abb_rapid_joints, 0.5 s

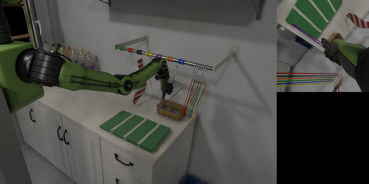R joints 56 23 43 -78 -95, 664 -495 1162, 11 -82 -56, 39 55 -74, 0, tips 54 100 78, 23 46 56, 5 45 53, -12 42 47. Torso joints 929. Base. Camera -416 -718 1733, 82 35 -46, 40 -92 2
MoveAbsJ [56.5,23.3,43.4,-77.5,-95.2], vmax, fine, tool0;
g_MoveTo 0.0;
Set_thumb [54.5,100.2,78.1];
Set_index [22.8,46.5,56.0];
Set_middle [5.0,44.9,53.4];
Set_ring [-12.0,42.3,47.1];
Set_torso [928.5];
Set_base [0.0,0.0,0.0];

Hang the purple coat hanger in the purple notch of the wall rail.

MoveAbsJ [54.7,17.0,51.8,-84.2,-89.4], vmax, fine, tool0;
Set_thumb [54.4,100.2,78.2];
Set_index [23.0,48.4,54.9];
Set_middle [5.0,46.8,53.1];
Set_ring [-13.0,44.7,46.3];
